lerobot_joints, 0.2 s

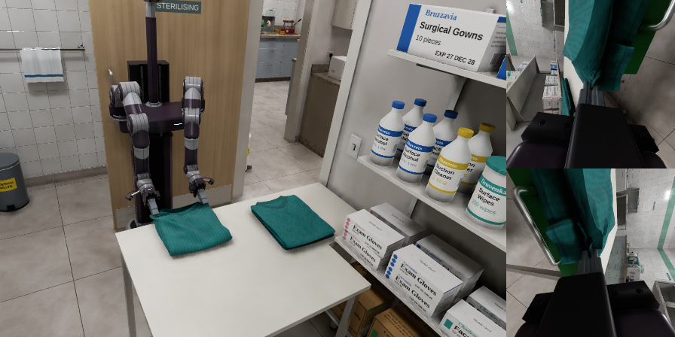R joints -3 67 53 65 2 -74 -89, 552 -169 825, 94 2 -35, 35 0 94, 4. L joints -22 63 64 49 22 -66 -91, 547 73 823, 94 -2 -35, -35 0 -94, 4. Torso joints 799. Base. Camera 1837 -492 1815, -74 47 -48, 48 87 10
{"right_j1.pos": -3.4, "right_j2.pos": 66.5, "right_j3.pos": 52.8, "right_j4.pos": 64.8, "right_j5.pos": 2.3, "right_j6.pos": -73.7, "right_j7.pos": -89.3, "right_grip.pos": 4, "left_j1.pos": -22.0, "left_j2.pos": 63.1, "left_j3.pos": 64.2, "left_j4.pos": 49.0, "left_j5.pos": 21.6, "left_j6.pos": -66.1, "left_j7.pos": -91.1, "left_grip.pos": 5, "t1.pos": 798.6, "forward.pos": 0.0, "left.pos": 0.0, "turn_left.pos": 0.0}

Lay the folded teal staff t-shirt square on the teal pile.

{"right_j1.pos": -3.3, "right_j2.pos": 67.1, "right_j3.pos": 51.8, "right_j4.pos": 63.8, "right_j5.pos": 2.3, "right_j6.pos": -72.3, "right_j7.pos": -89.4, "right_grip.pos": 0, "left_j1.pos": -21.3, "left_j2.pos": 63.8, "left_j3.pos": 63.0, "left_j4.pos": 48.2, "left_j5.pos": 21.1, "left_j6.pos": -65.0, "left_j7.pos": -91.6, "left_grip.pos": 0, "t1.pos": 798.6, "forward.pos": -8.5, "left.pos": -0.2, "turn_left.pos": 0.0}
